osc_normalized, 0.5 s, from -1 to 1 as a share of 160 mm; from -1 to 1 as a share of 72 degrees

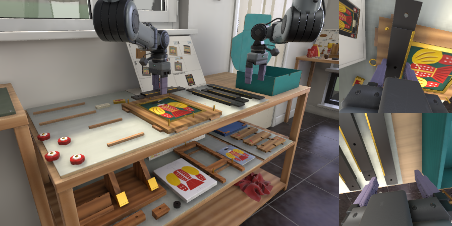R 370 -269 92, 0 0 -100, 58 -82 0, 94. L 298 174 69, 0 0 -100, -82 -58 0, 44. Base. Camera -636 174 326, 93 -4 -36, -5 -100 -1

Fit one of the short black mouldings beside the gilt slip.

[0.000, 0.000, 0.000, 0.000, 0.000, 0.000, -1.00, 0.060, 0.240, -0.011, -0.001, 0.000, -0.007, 0.35, 0.000, 0.000, 0.000]
